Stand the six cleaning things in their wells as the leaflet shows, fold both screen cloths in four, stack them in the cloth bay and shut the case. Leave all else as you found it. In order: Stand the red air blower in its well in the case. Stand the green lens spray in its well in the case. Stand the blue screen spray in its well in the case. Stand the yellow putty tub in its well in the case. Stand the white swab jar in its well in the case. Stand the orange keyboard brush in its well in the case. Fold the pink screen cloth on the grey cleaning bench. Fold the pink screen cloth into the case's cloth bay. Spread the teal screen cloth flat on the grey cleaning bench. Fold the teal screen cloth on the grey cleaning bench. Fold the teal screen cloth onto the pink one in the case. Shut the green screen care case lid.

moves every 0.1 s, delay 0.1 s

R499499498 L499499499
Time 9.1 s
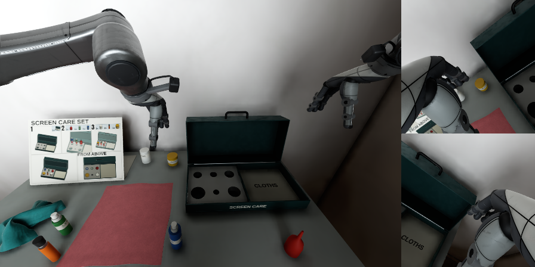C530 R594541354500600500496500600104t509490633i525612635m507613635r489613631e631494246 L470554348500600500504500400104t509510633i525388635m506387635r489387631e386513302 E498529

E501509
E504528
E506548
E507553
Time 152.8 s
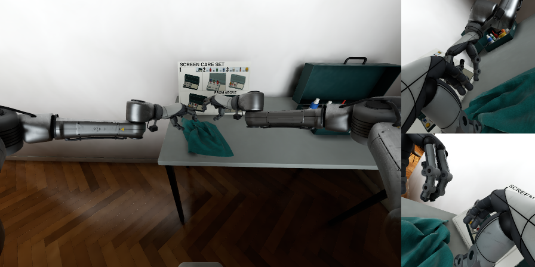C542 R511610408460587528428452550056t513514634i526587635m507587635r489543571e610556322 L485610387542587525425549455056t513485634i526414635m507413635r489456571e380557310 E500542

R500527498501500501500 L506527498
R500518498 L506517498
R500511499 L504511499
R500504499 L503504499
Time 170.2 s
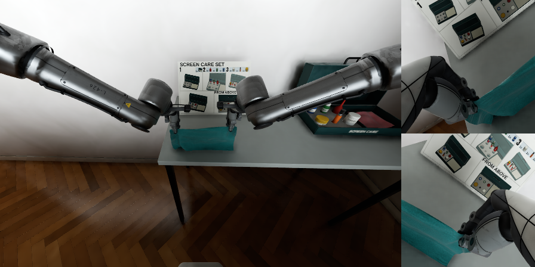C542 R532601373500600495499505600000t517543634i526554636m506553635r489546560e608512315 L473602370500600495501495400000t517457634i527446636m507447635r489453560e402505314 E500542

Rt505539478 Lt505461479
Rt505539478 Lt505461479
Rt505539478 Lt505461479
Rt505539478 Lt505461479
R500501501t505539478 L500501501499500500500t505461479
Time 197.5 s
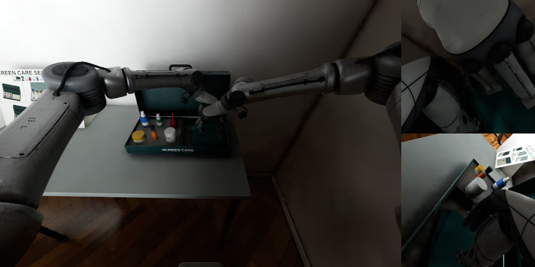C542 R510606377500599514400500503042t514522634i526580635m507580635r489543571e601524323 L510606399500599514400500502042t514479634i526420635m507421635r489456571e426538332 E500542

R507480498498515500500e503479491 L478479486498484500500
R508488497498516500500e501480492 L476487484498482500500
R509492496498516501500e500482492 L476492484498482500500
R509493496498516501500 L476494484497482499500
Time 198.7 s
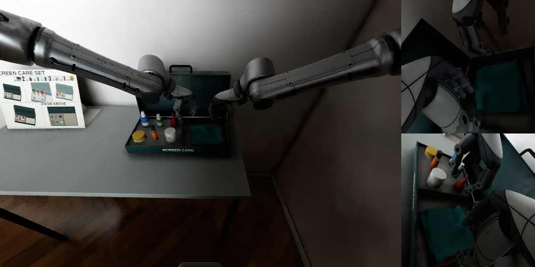C542 R521591375503600503422500563042t514522634i526580635m507580635r489543571e608507312 L483591381497600504424500435042t514479634i526420635m507421635r489456571e402503313 E500542

R509493497499516501500e506502496 L476493484498482498500
R508493497498516501500 L477493484499483498500
R508494497499514502500 L480494486499485499500
R506496497499510501500 L484496489499488499500
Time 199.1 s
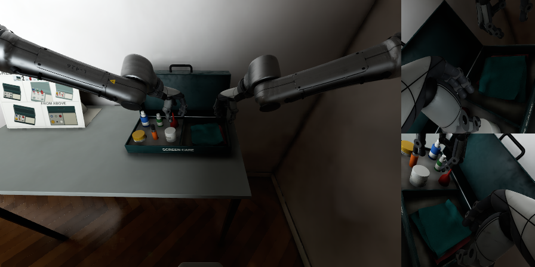C542 R525588374501600501439500579042t514522634i526580635m507580635r489543571e612507310 L473588375499600501443501418042t514479634i526420635m507421635r489456571e391503306 E500542

R504497498500506501500 L492497493499493499500
L497499497
R501500499500500500500
R500500499
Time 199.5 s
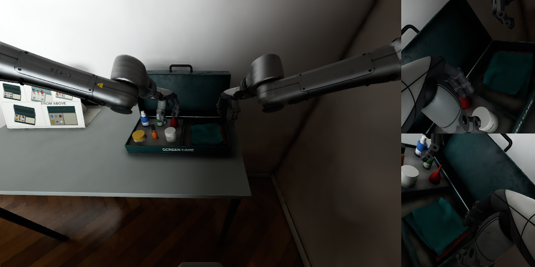C542 R527587374499600500448499585042t514522634i526580635m507580635r489543571e613507309 L469587372501600500453501412042t514479634i526420635m507421635r489456571e387504303 E500542

hold
R499498500i500499500m500499500 L499498498
R493493505501503500500t501504500i500496500m500496500 L491494494500496500500e497494494
R484485513502506501500t500508499i499496499m500497499r500500499 L480488489500492500500
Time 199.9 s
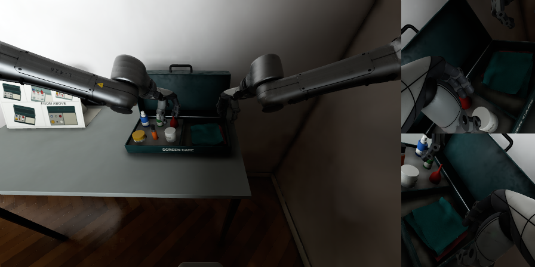C542 R527587374500600500447500585042t514522634i526580635m507580635r489543571e613507309 L469587372500600500452500412042t514479634i526420635m507421635r489456571e387504303 E500542

R473477521504508502500t500499500i499500500m500500501r500500501 L468481484500489500500
R466472526506510503500t500500501i500499501m500499501r500500501 L461476480500486500500
R464470529507512503500t500508499i500496500m500496499r500500499e463492518 L457474478500484501500
R465469530507512502500t500499500i501500500m500499499r500500499 L457474478499484501500
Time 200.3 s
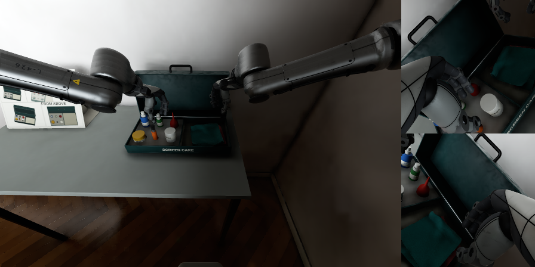C542 R517580382497600505457495590037t514524634i525577635m507578636r489543572e604505314 L458581366501600501466501406042t514479634i526420635m507421635r489456571e379501292 E500542

R465469530507512502500t500499500i500501500m500499500 L458474478499484501500
R466470530507511502500i500501500m500501501r500500501 L458473478499484500500
R468472531506511502500 L458473479500484500500e481500461
R470473532506510501500 L459474479500485501500
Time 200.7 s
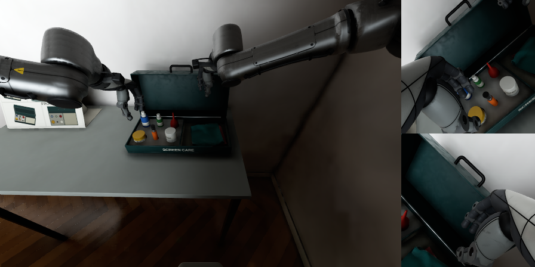C542 R502568395496599514473486595034t515526634i526576635m507576635r489543571e588502320 L440570357501600500489500401042t514479634i526420635m507421635r489456571e369500275 E500542

R472475533506509501500 L465477481499487501500
R474477533506509501500e454502509 L473481485499489501500
R476479533506509501500e453504508 L485488491499493501500
R478479533506508500500e453508507 L495495496
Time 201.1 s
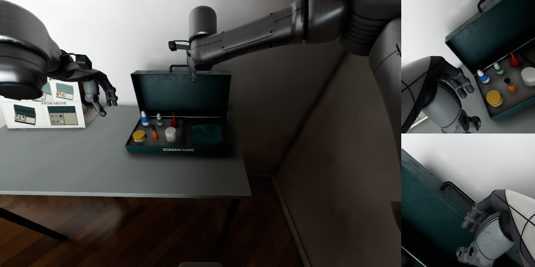C542 R490557409497598521486479597034t514526634i526575635m507576635r489543572e570501324 L426561350501600501508501400042t514479634i526420635m507421635r489456571e362502261 E500542

R479480534506507500500e451512507
R479480533505507500500
R481482528505507500500
R485486522504505500500
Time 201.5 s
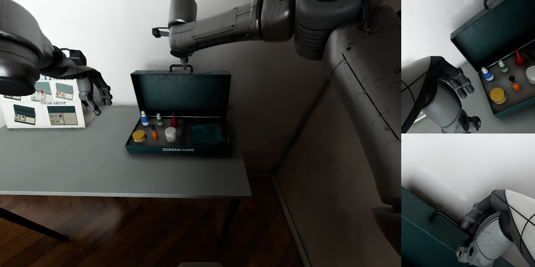C542 R480549424499596527497473596034t514526634i526575635m507576635r489543572e550504325 L424560349500600500510500401042t514479634i526420635m507421635r489456571e362502260 E500542

R493492513503503500500
hold
hold
hold
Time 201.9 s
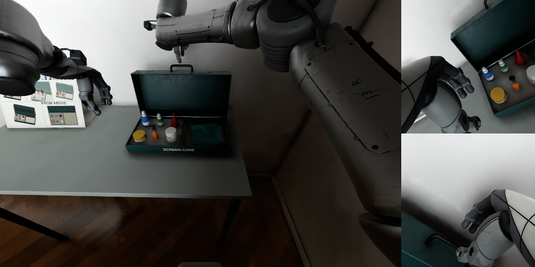C542 R476546430501596530502470596034t514526634i526575635m507576635r489543572e540509326 L424560349500600500510500401042t514479634i526420635m507421635r489456571e363502260 E500542

R501499498
hold
hold
R502498498
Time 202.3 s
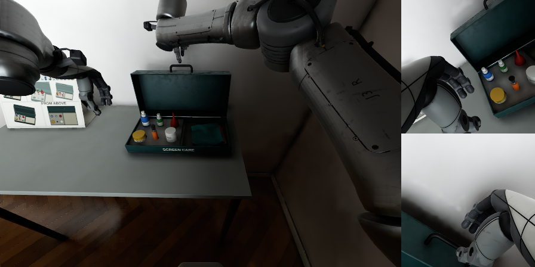C542 R476546430501595530502470595034t514526634i526575635m507576635r489543572e540509326 L424560349500600500510500401042t514479634i526420635m507421635r489456571e362502260 E500542

hold
hold
hold
hold
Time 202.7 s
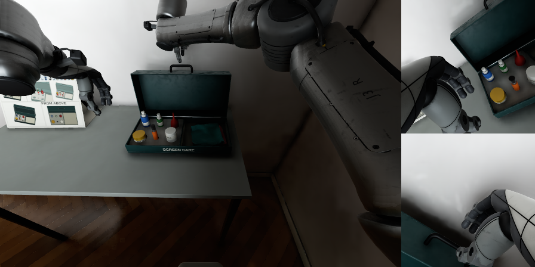C542 R476545430501595530502470595034t514526634i526575635m507576635r489543572e540509326 L424560349500600500510500401042t514479634i526420635m507421635r489456571e362502260 E500542

R502509501t500503500i500498500m500497500
R502518503t501506500i500494500m500493500
R502523505t501509500i500491500m500490500 L501499499
R501522506t502510500i500490500m500489500
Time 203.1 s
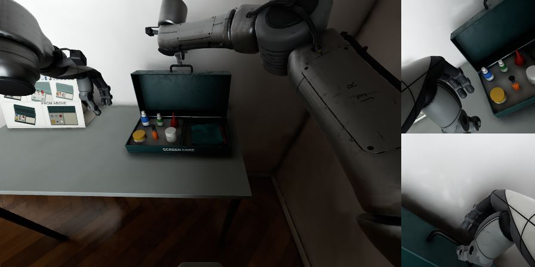C542 R476550431501595530502470595025t515530634i526571635m507571635r489543572e540511327 L424560349500600500510500401042t514479634i526420635m507421635r489456571e362502260 E500542

R501523505t501508500i500496500m500495500e494516504
R501520504501499500500t500503500i500495500m500496500
R501513502t500503499i500498500m500497499
Rt501513495i499492497m499491496r500500497
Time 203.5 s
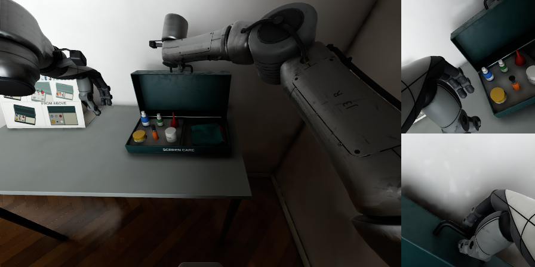C542 R476560434501595531501469595008t517539634i526564635m507563635r489543572e539516329 L424560349500600500510500401042t514479634i526420635m507421635r489456571e362502260 E500542

Rt502522491i498488495m499487494
R502499498t502522491i498488496m499489495r500500497
R502497495t501516493i498492497r500500497
R502495491t500509497i499495499m500498500r500500497
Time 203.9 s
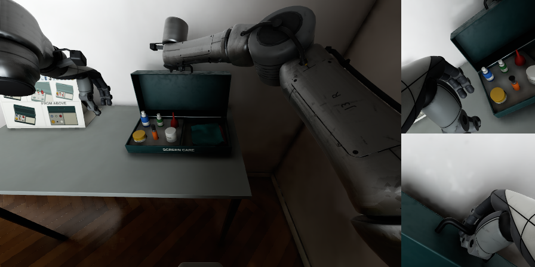C542 R476561434500595531501469595000t518548631i525557633m506552631r489543568e539517329 L424560349500600500510500401042t514479634i526420635m507421635r489456571e362502260 E500542

R501493483502500500500t498491503i501505502m501510504r500500504
R501492473t498490503r500500505
R501493459503500500500t498491503e522475493
R500494449504500500500e523472490
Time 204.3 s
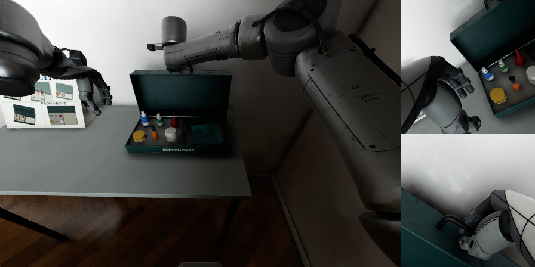C542 R476558426500594533501467594004t517542633i526563636m507561635r489543571e545512328 L424560349500600500510500401042t514479634i526420635m507421635r489456571e362502260 E500542

R500498444505500500500i499498499e521475490
R499503444504500500500t499497501i499497499e517481492
R499509445504500500500t500499501e512487494
R500514446504500499500e507491495
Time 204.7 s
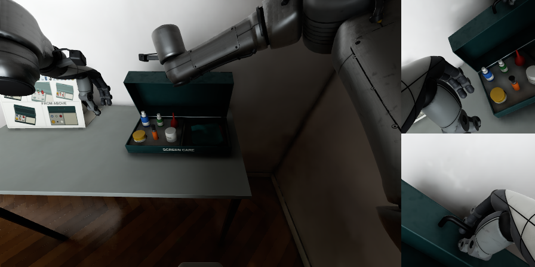C542 R476558405500591541501459591008t517538634i526563635m507562635r489543571e555501324 L424560349500600500510500401042t514479634i526420635m507421635r489456571e362503260 E500542

R500518447504500499500t500501500i500498500e502495497
R500522448504500499500e497499499
R500527451504500499500e492504502
R500531454504500499500e487509505
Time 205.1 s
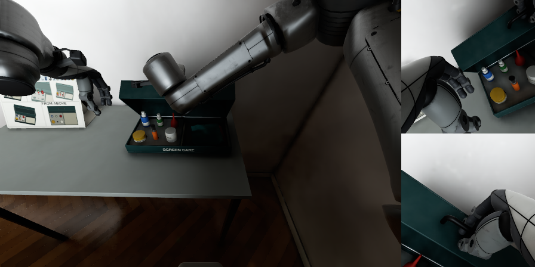C542 R476566383500588547501453588006t517539635i526561636m507562635r489543571e557497322 L424560349500600500510500401042t514479634i526420635m507421635r489456571e362502260 E500542

R500535458504501500500e482514507
R500540461504501500500i500501500e478520509
R500544464504500499500e474526510
R499544468504500499500e472530511
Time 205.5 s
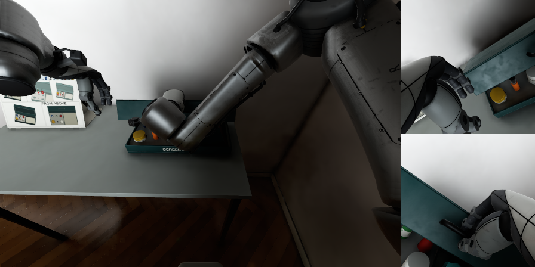C542 R475580367500585553501447585007t517539635i526561635m507562635r489543571e551502325 L424560349500600500510500401042t514479634i526420635m507421635r489456571e362502261 E500542

R500544473504501499500e471533510
R500542479504501500500e474534509
R500536485503500500500t500501499e478531506
R501528490503500500500t500502499m500501501
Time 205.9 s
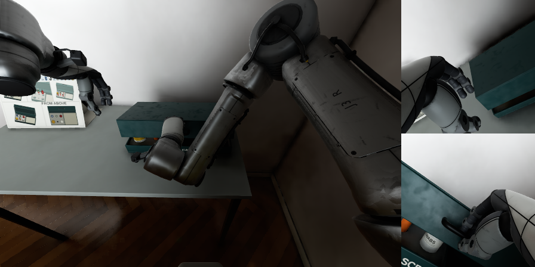C542 R475598357500581558501442581007t516538635i526562635m507560634r489543571e540514328 L424560349500600500510500401042t514479634i526420635m507421635r489456571e362502261 E500542

R502523493
R501519495501500499500m500502501
R501516497501500499500t501503499
R501513497t500501500m500502501e493511501
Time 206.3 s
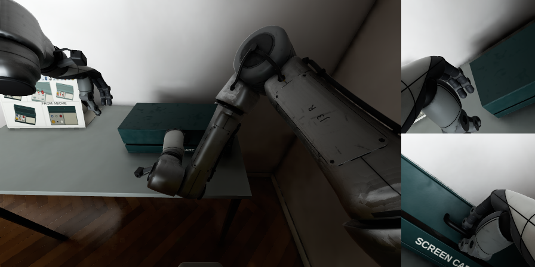C542 R475607354501580561501439580006t517540634i526562635m507561635r489543571e534524330 L424560349500600500510500401042t514479634i526420635m507421635r489456571e362502261 E500542

R501510497t500500501e494509500
R501507498501500500500t500499501e495507500
R501504499
Rm500500499
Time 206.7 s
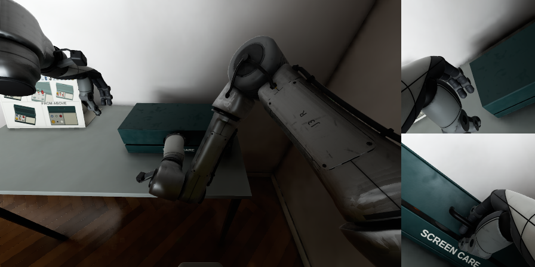C542 R475611353501579562501438579007t517540635i526563636m507562636r489543571e532527330 L424560349500600500510500401042t514479634i526420635m507421635r489456571e362502261 E500542

Ri500498500
hold
Ri499497499
R501500498i499496499
R501502498m501500501
R501504498i499496499
R501505499i499495498m500500501e505512504
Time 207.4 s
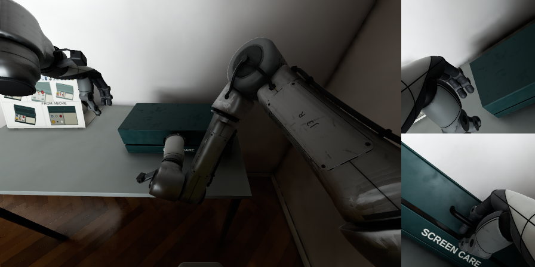C542 R475612353501579562501438579007t517540635i526564636m507562635r489543571e532528330 L424560349500600500510500401042t514479634i526420635m507421635r489456571e362502261 E500542

R501506499e507517505
R501507498i499495498e507517505
R501507498
R501507498500500500500i499494499
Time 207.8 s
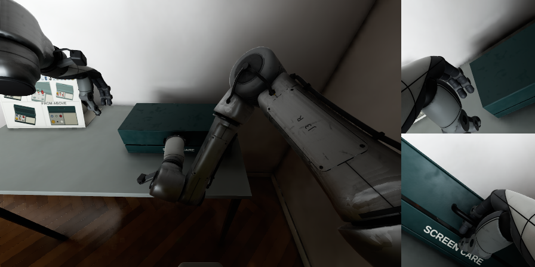C542 R475614354501579562501438579006t517540635i526563635m507561635r489544571e534533332 L424560349500600500510500401042t514479634i526420635m507421635r489456571e362502261 E500542

R501505499m500502500
R501505499
Ri499493498
hold
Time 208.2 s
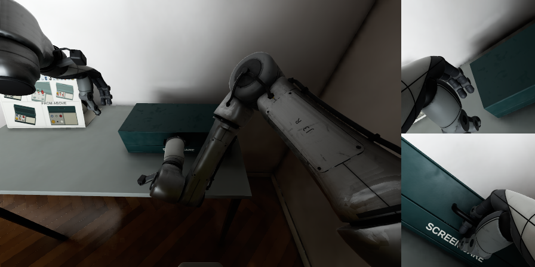C542 R475615354501579562501438579007t517540635i526564636m507561635r489544571e534535332 L424560349500600500510500401042t514479634i526420635m507421635r489456571e362502261 E500542

hold
R501502499t500497500i499495498m500506501
R501499498t499493500i499499498m500510501
R501495498t499491500i499504498m500515501
R501490498i500506498m500516501
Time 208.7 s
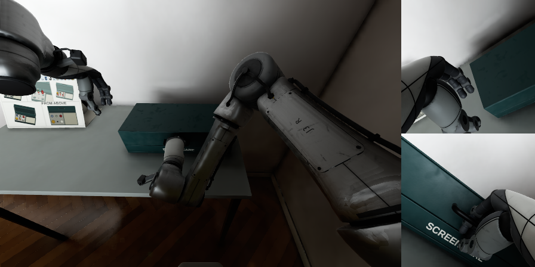C542 R475615353501579561501439579010t516537635i526564635m507562634r489544571e534535332 L424560350500600500510500401042t514479634i526420635m507421635r489456571e362502261 E500542

R502485498500500500500i500506499m500517502e503488499
R502482497498500500500i500505501m500516502e506484499
R502478494495500501500i500503502m501514503e510480499
R504474491493500501500e515477499
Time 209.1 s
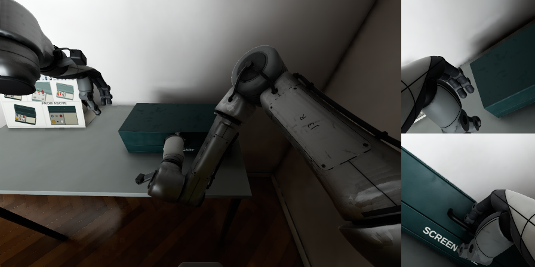C542 R475611352501580560501440580024t515530635i525570634m506571633r489544572e535531332 L424560350500600500510500401042t514479634i526420635m507421635r489456571e362502261 E500542

R506468490492500500500e520472498
R508462490492500500500m500502501e524468496
R510457491493500500500m500493500e527466494
R512455492493500500500m500490499e530465492
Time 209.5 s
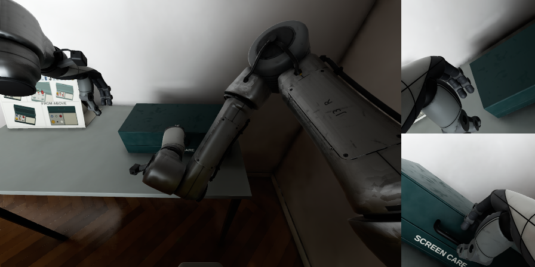C542 R477599348501586552501448586031t515530635i525572635m507582636r489544572e543520331 L424560349500600500510500401042t514479634i526420635m507421635r489456571e362502260 E500542

R511460493494500500500e526469491
R508469494496500500500e519477492
R505483496e510488495
R502493499
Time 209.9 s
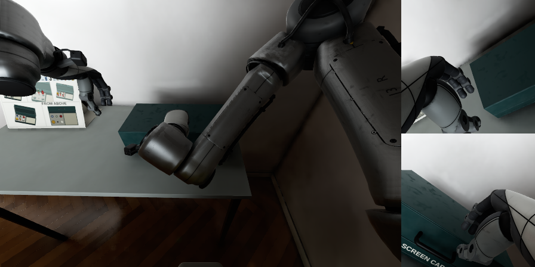C542 R481583345501590544501456590026t515530635i525572635m507573635r489544572e553508328 L424560349500600500510500401042t514479634i526420635m507421635r489456571e362502261 E500542

hold
hold
hold
hold
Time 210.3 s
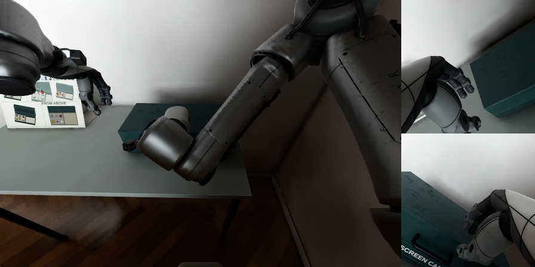C542 R481581345501590544501456590026t515530635i525572635m507572635r489544572e554506327 L424560349500600500510500401042t514479634i526420635m507421635r489456571e362502261 E500542

R502500499
hold
hold
hold
hold
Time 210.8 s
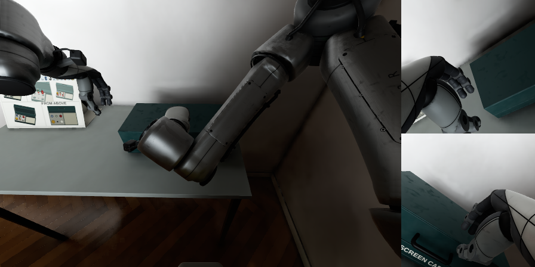C542 R481582345501590544501456590026t515530635i525572635m507572635r489544572e554506327 L424560349500600500510500401042t514479634i526420635m507421635r489456571e362502261 E500542

hold
hold
hold
hold
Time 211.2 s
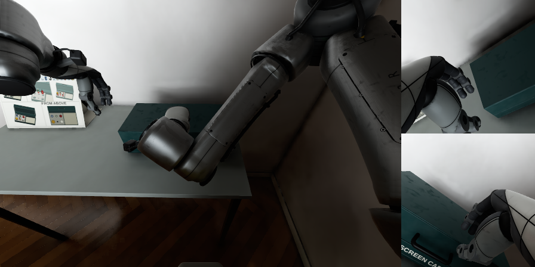C542 R481582345501590544501456590026t515530635i525572635m507572635r489544572e554506327 L424560349500600500510500401042t514479634i526420635m507421635r489456571e362502261 E500542

done
